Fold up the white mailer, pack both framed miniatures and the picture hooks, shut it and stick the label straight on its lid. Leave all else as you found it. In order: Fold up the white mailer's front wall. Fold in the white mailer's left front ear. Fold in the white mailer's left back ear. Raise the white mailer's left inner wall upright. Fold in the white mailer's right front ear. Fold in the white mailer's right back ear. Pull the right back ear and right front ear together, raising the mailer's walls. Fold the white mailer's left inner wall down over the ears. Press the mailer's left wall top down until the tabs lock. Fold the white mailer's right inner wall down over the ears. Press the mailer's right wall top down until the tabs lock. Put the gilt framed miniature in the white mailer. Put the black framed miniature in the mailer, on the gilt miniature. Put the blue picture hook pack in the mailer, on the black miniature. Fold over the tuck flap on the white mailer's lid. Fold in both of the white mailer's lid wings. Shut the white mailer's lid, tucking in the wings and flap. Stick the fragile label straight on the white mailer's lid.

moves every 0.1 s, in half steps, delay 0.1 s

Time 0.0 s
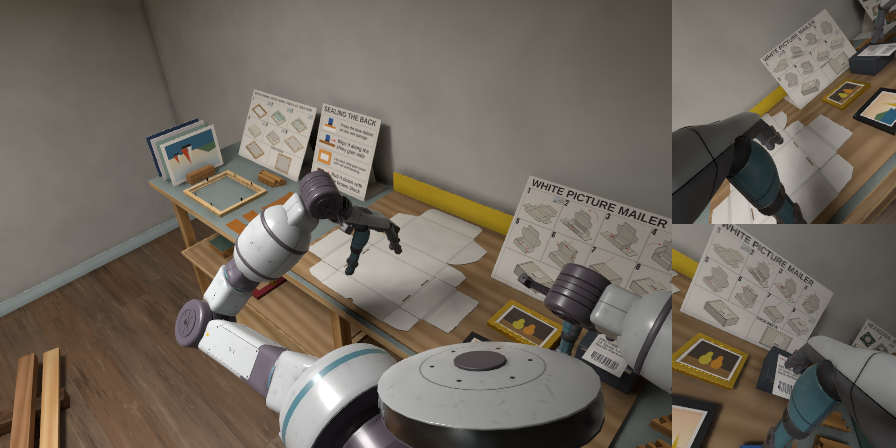C534 R606696413500600501585500553119t521486652i530630654m506630655e654644305 L506688482500600499415500447119t521514652i530370654m506370654e400707453

hold
R500496500e502506502 L500496500
R500488500e505518507 L500488500e508500505
R500478500e505522509 L500478500e513496509
R500468500e503516508 L500468500e513486509
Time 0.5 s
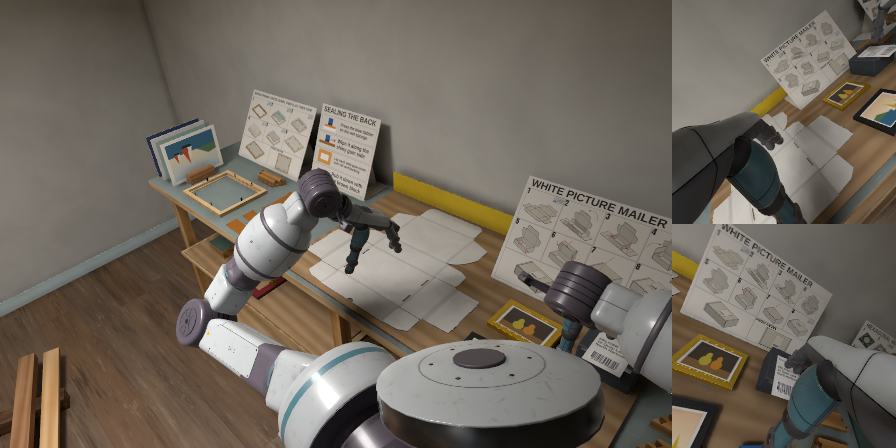C534 R606693413500600501585500553119t521486652i530630654m506630655e655647306 L506685482501600499415500447119t521514652i530370654m506370654e401707454

R498458500e501506508 L498458500500500500500e511474509
R498448500500500498500e499494508 L498448500e511464511
R498444498e497492508 L498442498e514460516
R500444500e497486506 L500444498e513460513
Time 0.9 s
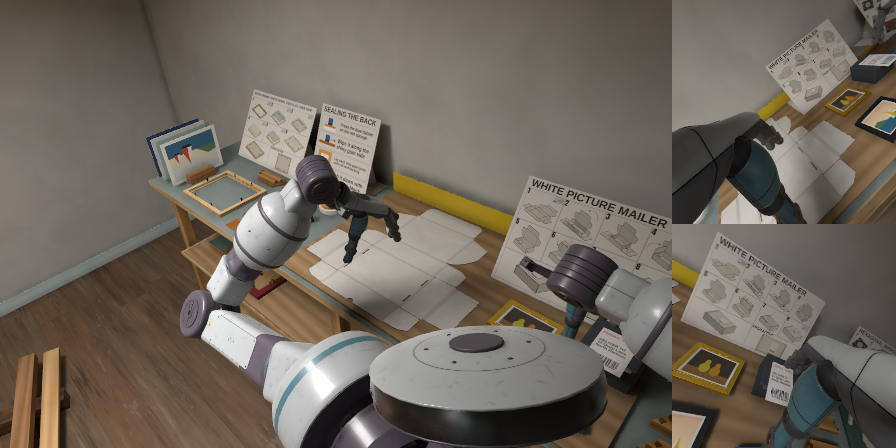C534 R606683412500600501585499553119t521486652i530630654m506630655e655647308 L506674482501600499415500447119t521514652i530370654m506370654e404700457

R502448502e495482506 L502448500e511460511
R500456502e496478504 L500454500e507462507
R500456500e496476502 L500456500e506462505
R500452500e496476502 L500452500e506460505
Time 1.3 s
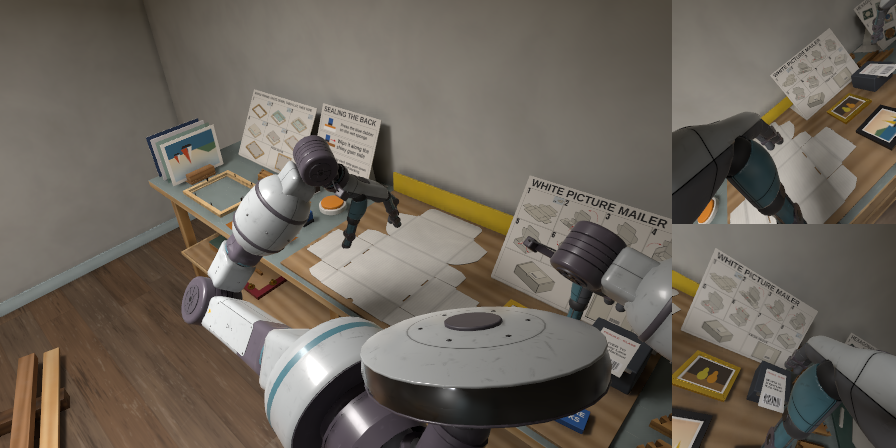C534 R606672413500600501585499553119t521486652i530630654m506630655e654642308 L506664482501600499415500447119t521514652i530370654m506370654e406692459

R500450500e496476504 L500450500e505458507
R500452500e496474504 L500452500e506460505
R500454500e494474501 L500456500e506462505
R500456500e494472501 L500454500e506462503
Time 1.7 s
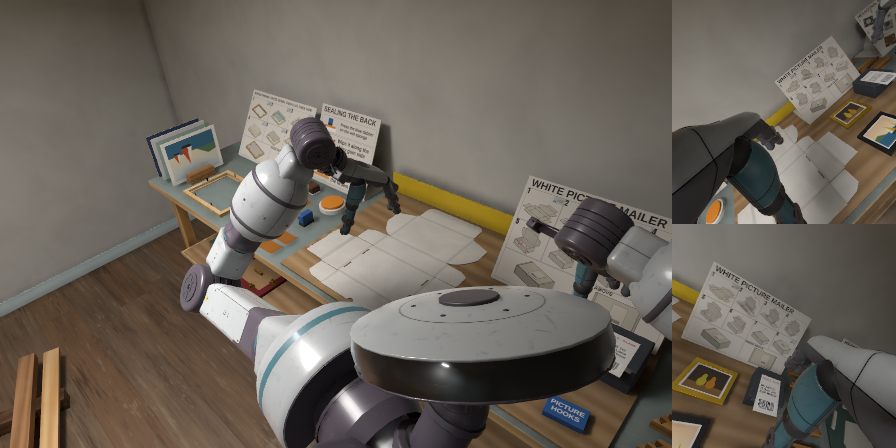C534 R606662413500600501585499553119t521486652i530630654m506630655e652637309 L506654482501600499415500447119t521514652i530370654m506370654e407683460

R500454500e494472501 L500452500500500498500e506460505
R500458500e494474501 L500456500e504464502
R500460500e494476499 L500462500e504466502
R500462500e494478499 L500462500e504466502
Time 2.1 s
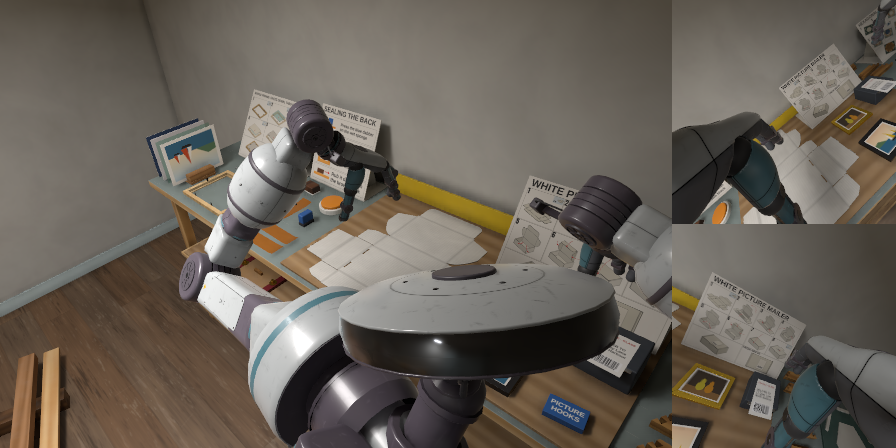C534 R606653413500600501585499553119t521486652i530630654m506630655e651631309 L506645482501600499415501447119t521514652i530370654m506370654e408675461

R498462500e492480501 L500462500e506466503
R498460500e490480501 L500458500e506464503
R500460500e490482501 L500458500e506462501
R500468500e488486499 L500466500e504466498
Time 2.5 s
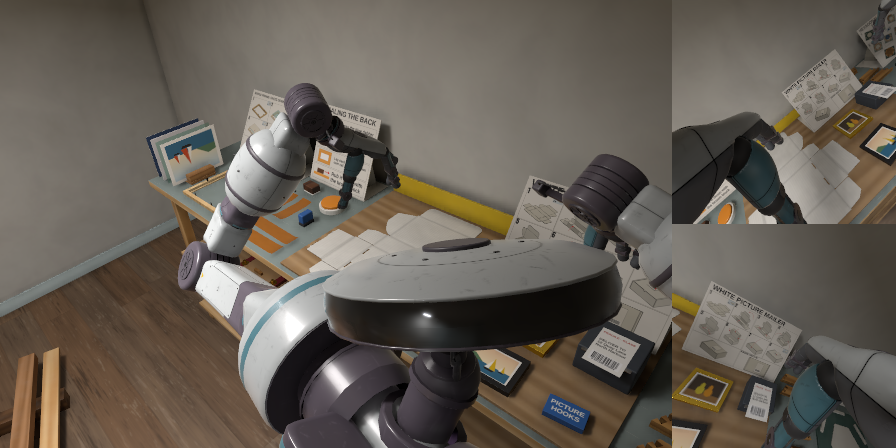C534 R606644412500600501585499553119t521486652i530630654m506630655e649627310 L506636482501600499415501447119t521514652i530370654m506370654e410668461

R502480500e488496497 L502478500500500502500e504476496
Re490512501 L502490502e506488499
R502502502 Le506500501
Re499518506
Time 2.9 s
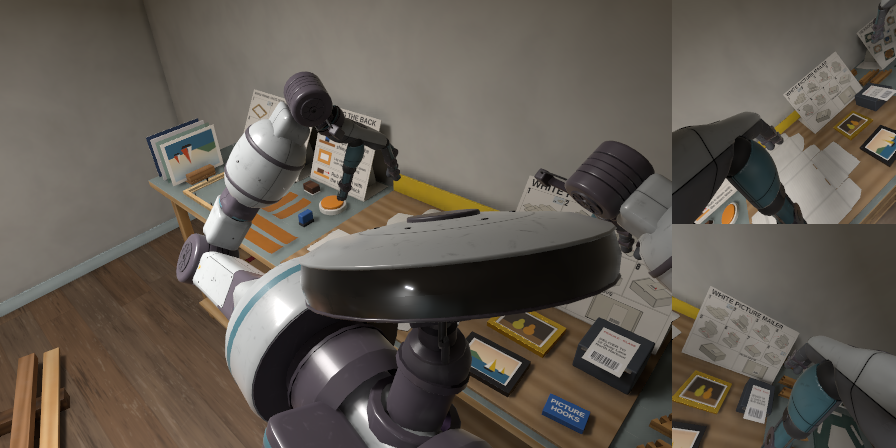C534 R606643413500600501585500553119t521486652i530630654m506630655e647628310 L506634482500600499415500447119t521514652i530370654m506370654e410665460

R500496502500500500500 L500498500
hold
R500498498
R500498498
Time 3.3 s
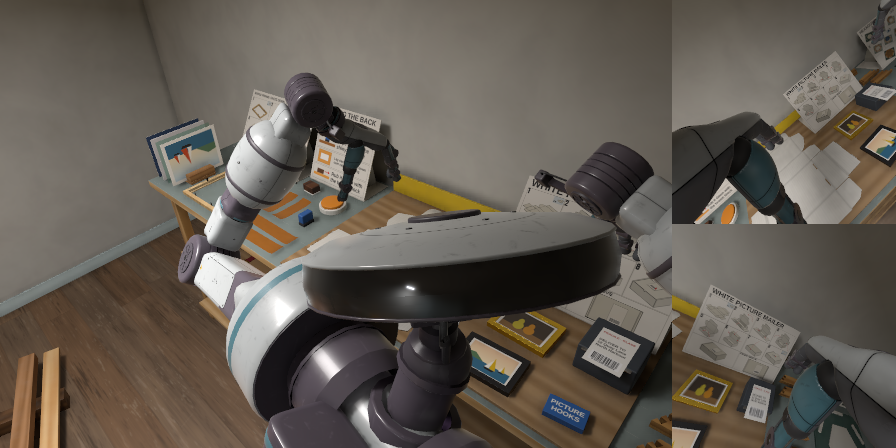C534 R606642413500600501585500553119t521486652i530630654m506630655e647629310 L506634482501600499415500447119t521514652i530370654m506370654e411665461

B499502500
B498505501
B497508502
B496511503
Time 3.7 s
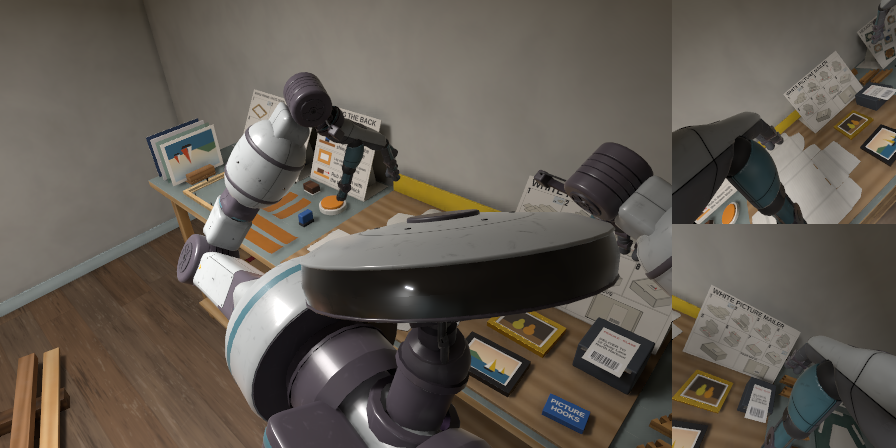C534 R605642414500600501585500553119t521486652i530630654m506630655e646629312 L505634483500600499415500447119t521514652i530370654m506370654e409665461

B495514503
B494517504
B494519504
B493522505
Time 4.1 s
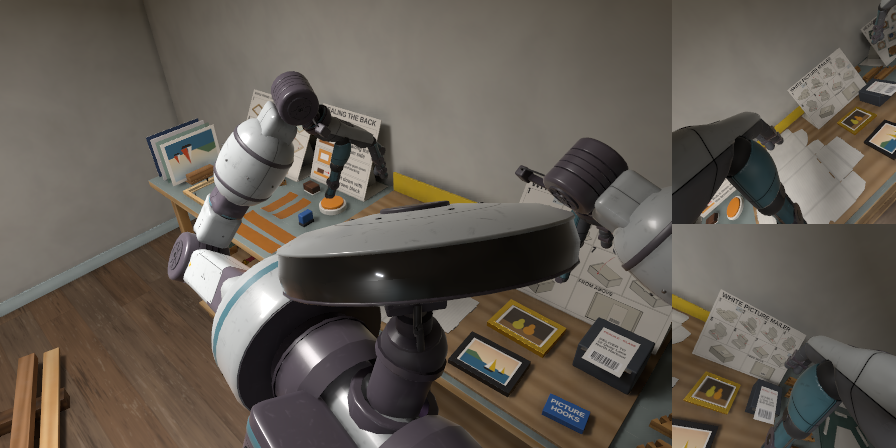C534 R598642420500600501584500554119t521486652i530630654m506630655e640629318 L497634488500600499416500446119t521514652i530370654m506370654e402665465

B492524505
B490527506
B489529507
B489531507
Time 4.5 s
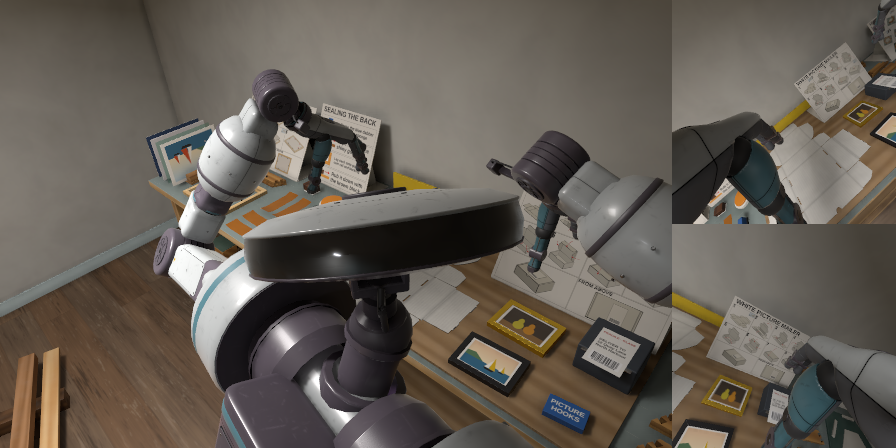C534 R587642429500600501583500555119t521486652i530630654m506630655e631629328 L485634495500600499417500445119t521514652i530370654m506370654e390665471

B489533507
B488534508
B487536508
B486537508
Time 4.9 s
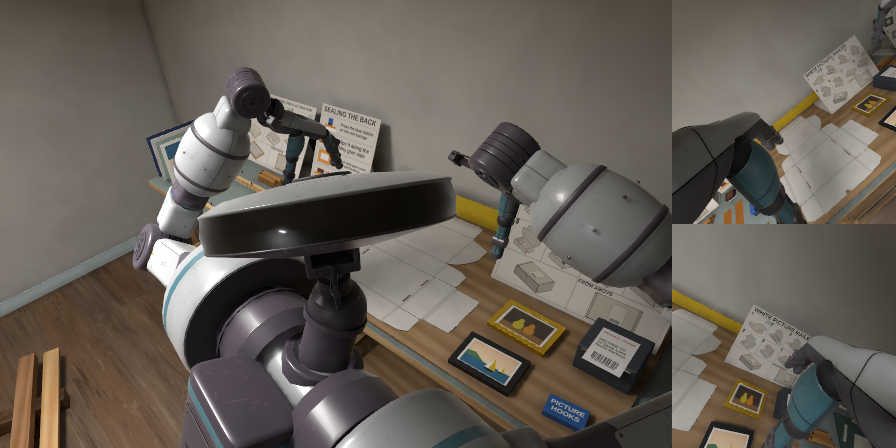C534 R573642440500600501582500557119t521486652i530630654m506630655e619629340 L469634505500600499418500443119t521514652i530370654m506370654e375665478

B486539508
B486540509
B486540510
B485540510
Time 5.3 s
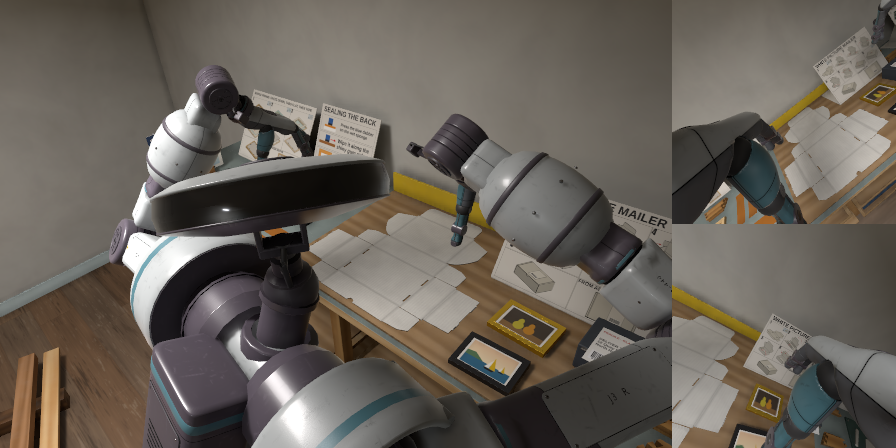C534 R555642453500600501581500559119t521486652i530630654m506630655e604629354 L450634515501600499419500441119t521514652i530370654m506370654e357665486

B485541509
B485542509
B486541509
L500500502 B486541509
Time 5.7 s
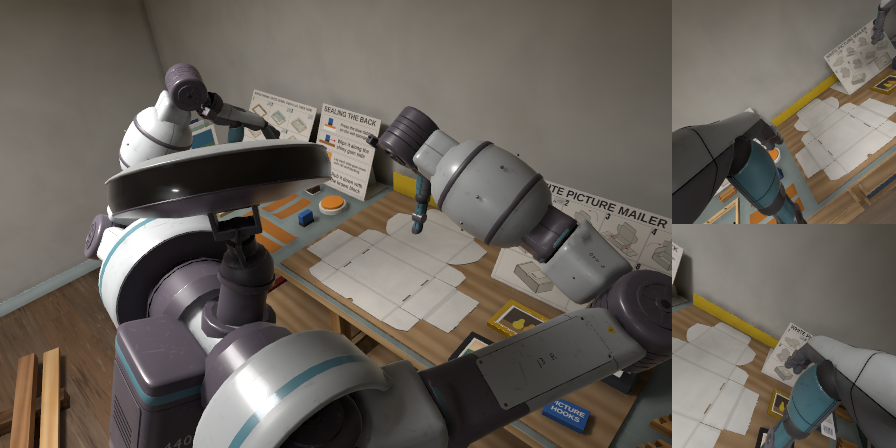C534 R537642466500600501579500561119t521486652i530630654m506630655e589629369 L430634525501600499421500439119t521514652i530370654m506370654e338665493

B486540509
B486539509
B486538509
B486538508
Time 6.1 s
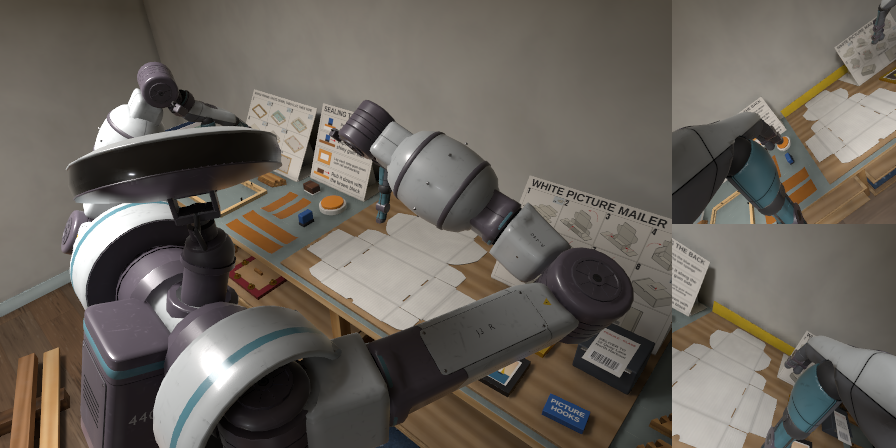C534 R520642479500600501577500563119t521486652i530630654m506630655e574629382 L411634535501600499423500437119t521514652i530370654m506370654e319665500

B487536508
B488534508
B489532508
B489531507
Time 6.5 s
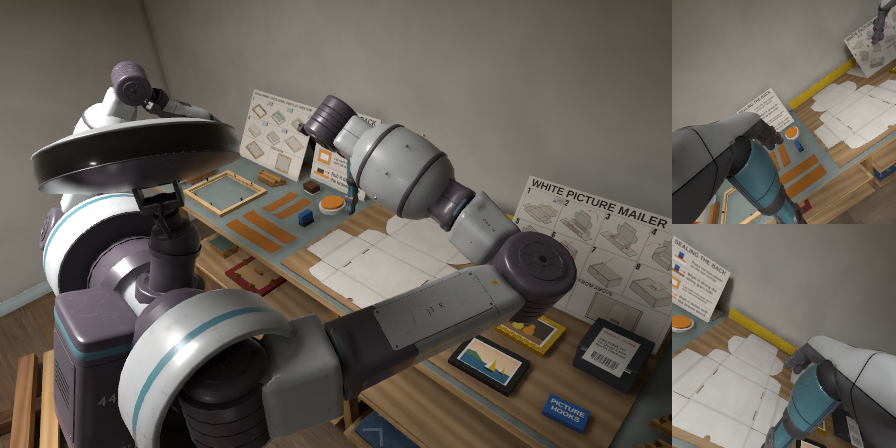C534 R503642489500600501576500565119t521486652i530630654m506630655e560629394 L393634542501600499424500435119t521514652i530370654m506370654e303665506

B490529506
B490527506
B491524505
B492521505
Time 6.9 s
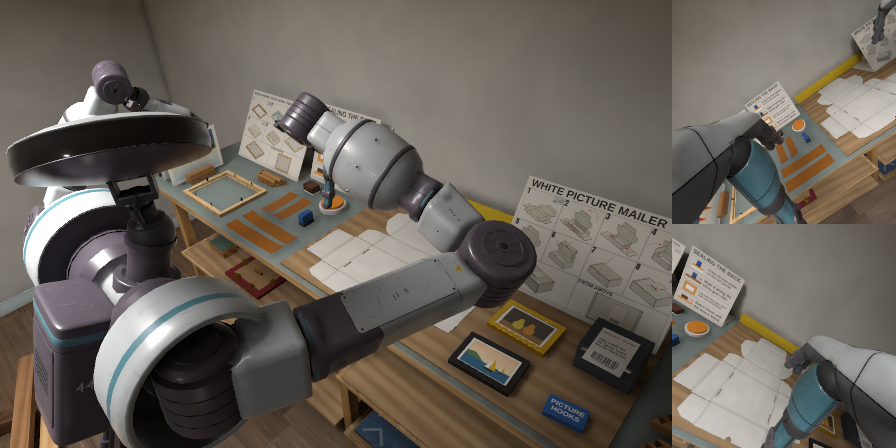C534 R491642496500600501575500567119t521486652i530630654m506630655e549629403 L380634548501600499425500434119t521514652i530370654m506370654e290665510

B494519504
B495516504
B495513503
B496510502
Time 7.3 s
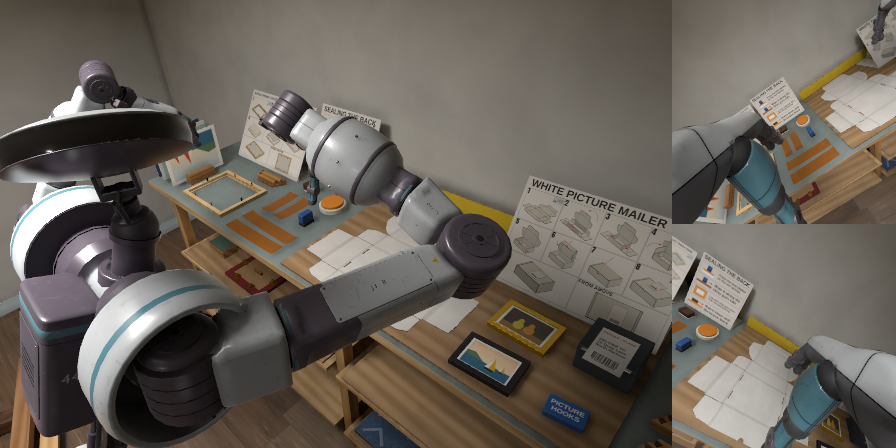C534 R483642501500600501574500567119t521486652i530630654m506630655e542629408 L372634551501600499426500433119t521514652i530370654m506370654e282665512

B497508501
B499505501
hold
hold
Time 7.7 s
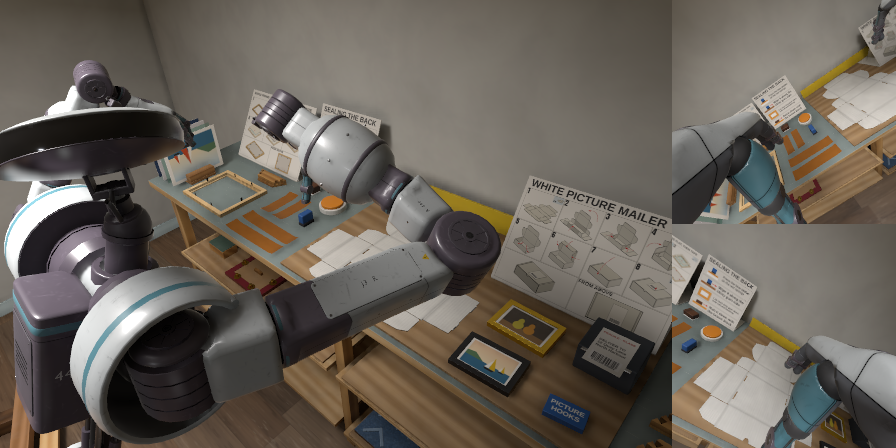C534 R480642503500600501574500568119t521486652i530630654m506630655e540629410 L369634552501600499426500432119t521514652i530370654m506370654e280665513

hold
hold
hold
hold
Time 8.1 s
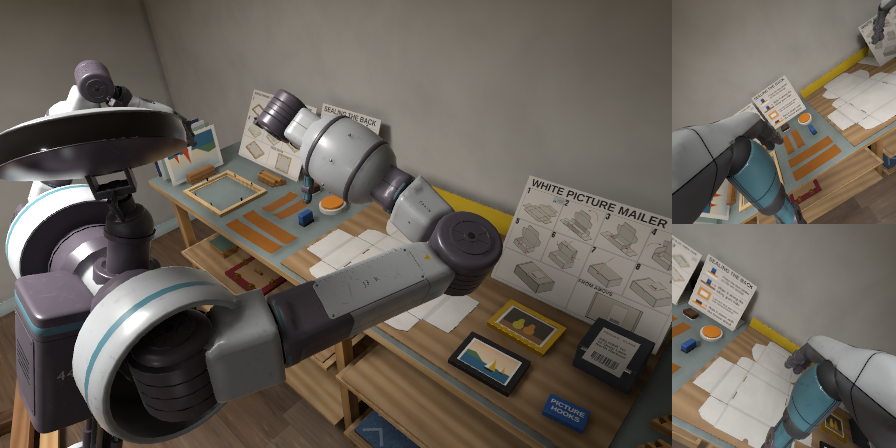C534 R481642502500600501574500568119t521486652i530630654m506630655e540629409 L370633552501600499426500432119t521514652i530370654m506370654e280665513

hold
hold
hold
E491501
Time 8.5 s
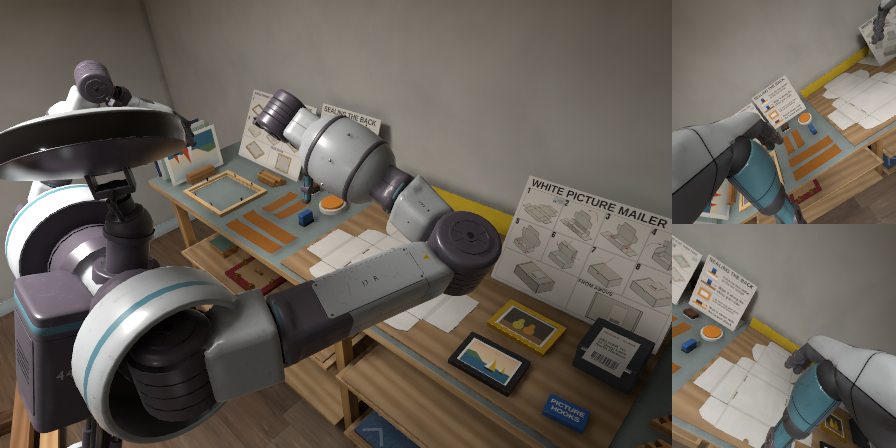C534 R481642502500600501574500568119t521486652i530630654m506630655e540629409 L369634552501600499426500432119t521514652i530370654m506370654e280665513

E469505
E436511
E402517
E374521
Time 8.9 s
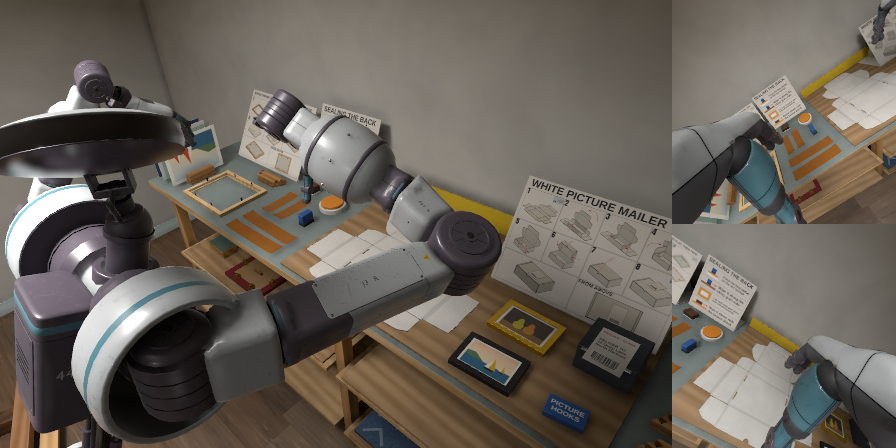C534 R481642502500600501574500568119t521486652i530630654m506630655e540629409 L369634552501600499426500432119t521514652i530370654m506370654e280665513

E357524
E352525
E360524
E382520
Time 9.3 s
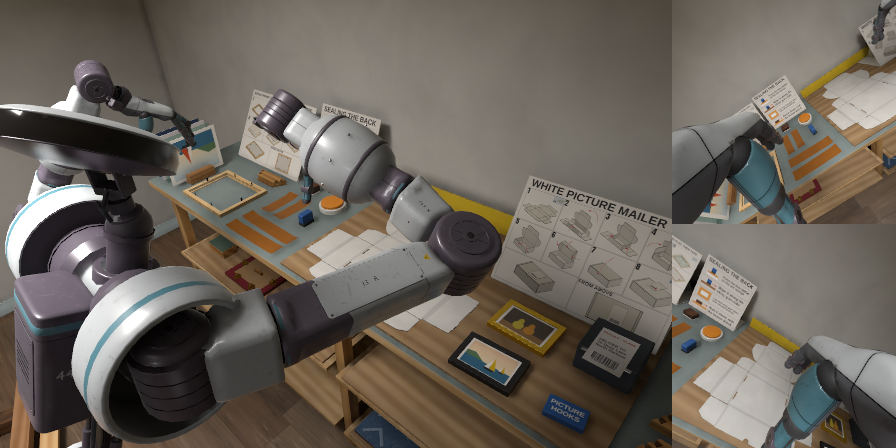C534 R481642502500600501574500568119t521486652i530630654m506630655e540629409 L369634552501600499426500432119t521514652i530370654m506370654e280665513

E414514
E450508
hold
hold
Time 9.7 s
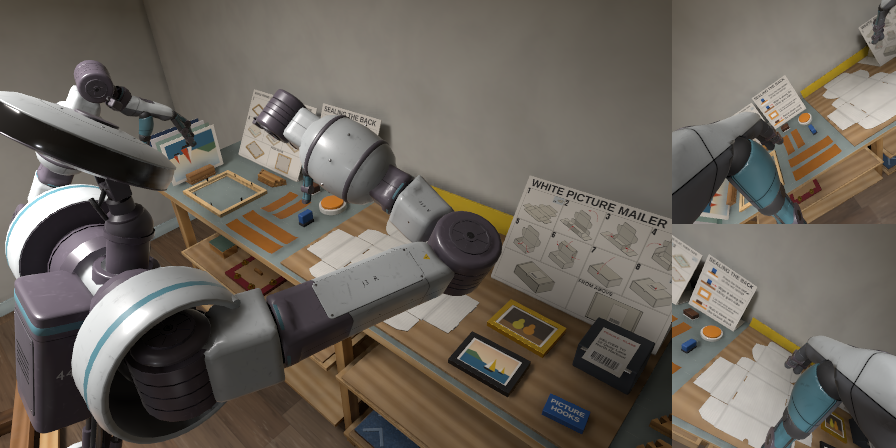C534 R481642502500600501574500568119t521486652i530630654m506630655e540629409 L369634552501600499426500432119t521514652i530370654m506370654e280665513

hold
hold
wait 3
Li498500500m500512500
Li495500500m500541491
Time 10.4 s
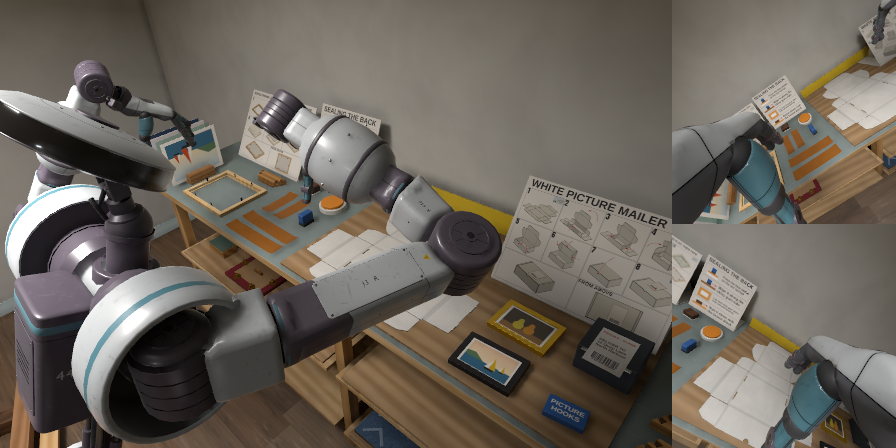C534 R481642502500600501574500568119t521486652i530630654m506630655e540629409 L369634552501600499426500432119t521514652i529370654m506373655e280665513

Li493500499m501566465
Li494500499m502557445
Lm500530457
hold
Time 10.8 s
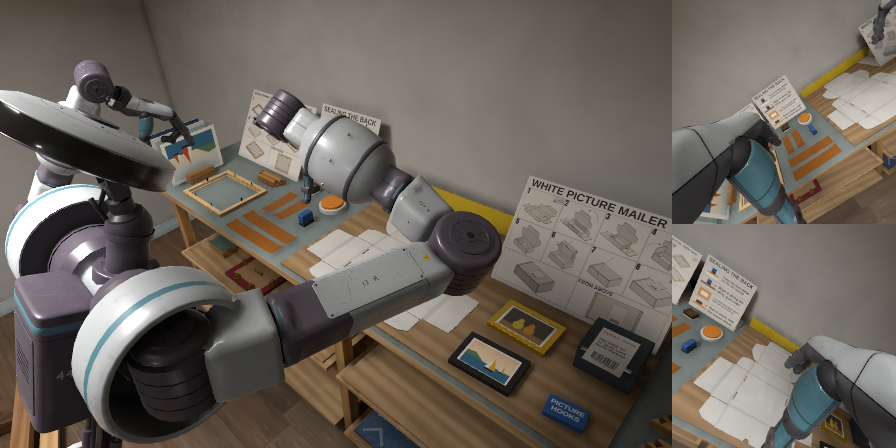C534 R481642502500600501574500568119t521486652i530630654m506630655e540629409 L369634552501600499426500432086t521514652i522371653m507444603e280665513

Lm501502490
hold
hold
Ri498500500m500488500
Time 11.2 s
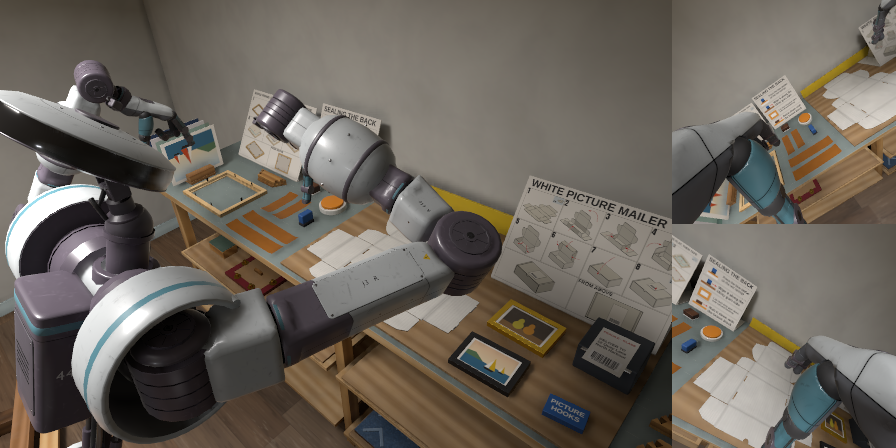C534 R481642502500600501574500568119t521486652i530630654m506630655e540629409 L369634552501600499426500432085t521514652i522371653m508446593e280665513

Ri495500500m500458491
Ri493500499m501433464
Ri494500499m503443446
Rm501471456
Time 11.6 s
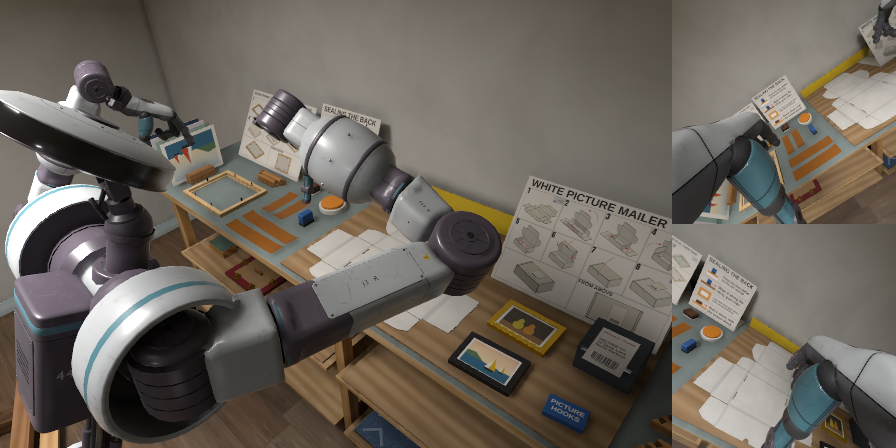C534 R481642502500600501574500568089t521486652i523629653m507562619e540629409 L369634552501600499426500432085t521514652i522371653m508446593e280665513

Rm501492476
Rm501498490
hold
R504504498500498500500t500502501i500491502 L510504498500502500500t500498501i500509502
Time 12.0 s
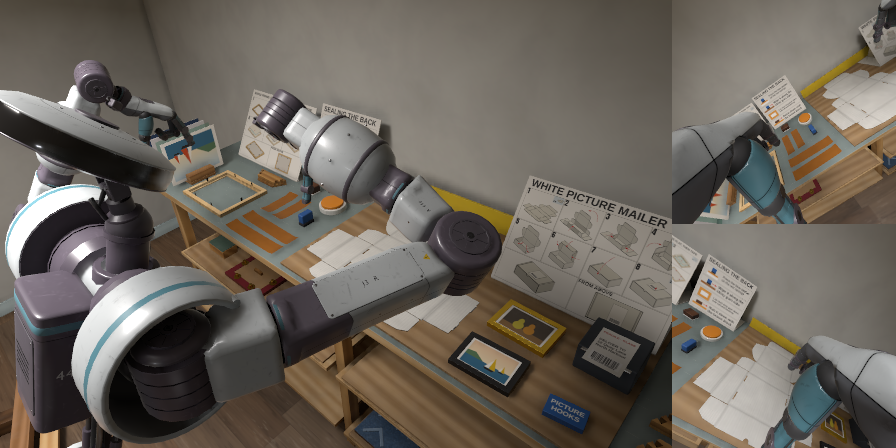C534 R481642502500600501574500568085t521486652i522629653m509554594e540629409 L369634552501600499426500432085t521514652i522371653m508446593e280665513

R524516489500488500500t500505501i500489502m500500499e523482451 L546518494501512499500t500495501i500513502
R544528478503478500500t500508501e540464406 L583534489501520499500t500492501i500514501
R557532471503474500500e543470388 L603540486501524499500t500489501i500511500
R558534469503472500500e534504398 L605540483501526499500t500488501i500510500
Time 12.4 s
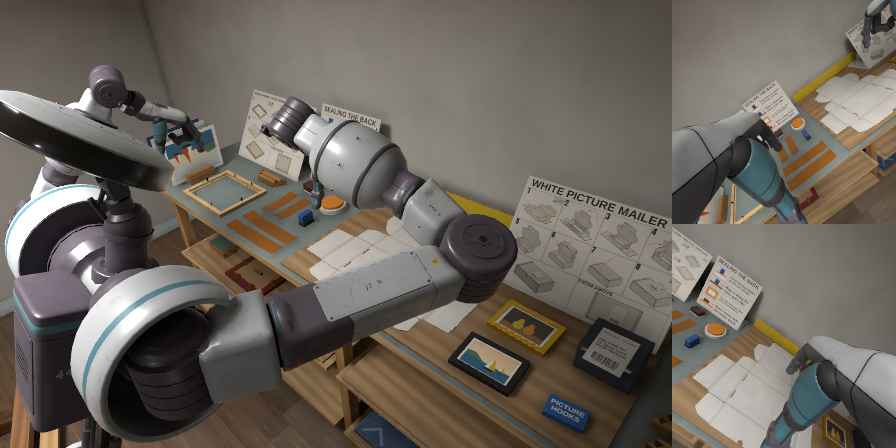C534 R488647499501600501564498576073t521493653i522619655m509554593e546624395 L383639551501600500419501442069t522506654i522387654m508446593e280661515

R554534474504472501500e527528403 L604540484501526496500t500493499i500510498
R551534477503472503500e520544410 L601542487501526496500t499495499i500510492
R551532477503472500500t500501499e515552416 L603542489501526496500t500494500i502510487
R554536474503474500500t500501500i500497500 L604544487500526494500t500491500i503509484
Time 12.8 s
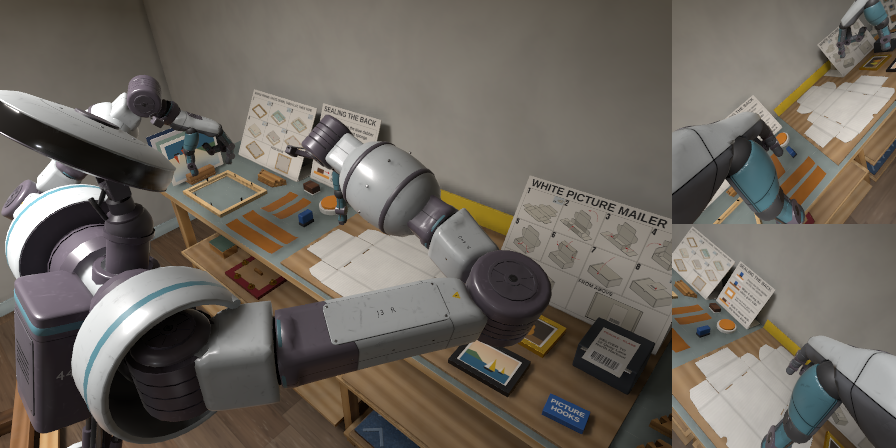C534 R499654494501600503548497588070t522495653i522618655m509554593e551632377 L405648548501600500409501458051t521496654i523402646m508446593e281647521

R555536472503474500500t500506501i500493501m500500498 L606542486501526493500t500491498i502509489
R554532474503474500500t500502500i500501500m499500500 L604538484503526494500t501491492i501504495
R551534474503474500500m500500501 L601540484501526496500t502490486i501503499
R553532475503474500500m500500501 L600540486500524494500t502490482i500504500
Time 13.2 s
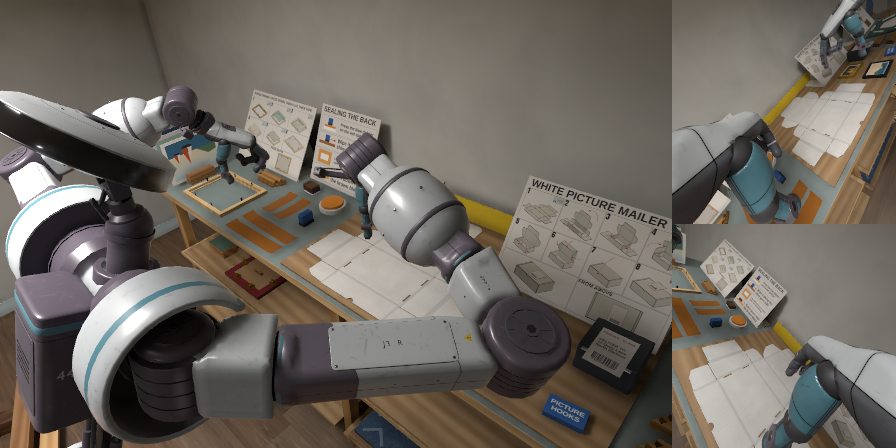C534 R510661489501600505530495595066t522499653i522617655m508554593e552639360 L426657544503600500403503475034t523482646i525410635m508446593e287621529

R553532475503474503500 L601542487501524493500t501490487i500503500
R553534475503474503500 L603542486501526493500t500494496e593374534
R553534475503474500500 L604542487500526494500t500497502i501506498m500500498e609402538
R553534475503472500500 L606542486500526494500t500503500i500501500m501500500e616430539
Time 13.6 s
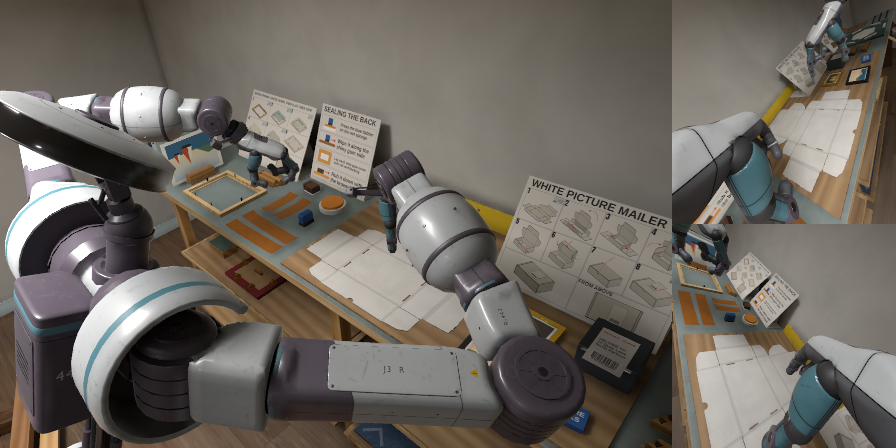C534 R521668484500600506511494599067t522498653i522618655m508554593e551642346 L447665542505600500400505493023t524473635i525414635m508446593e307592536

R553536475503472500500 L606544486501526496500t501501498i500499500e622454539
R553534475503474500500 L604542487501526496500t500499498m500500501e622472536
R553532475503474500500 L606540486500526494500e618494535
R550530478503476500500 L597538486500524494500t500497499i500502499
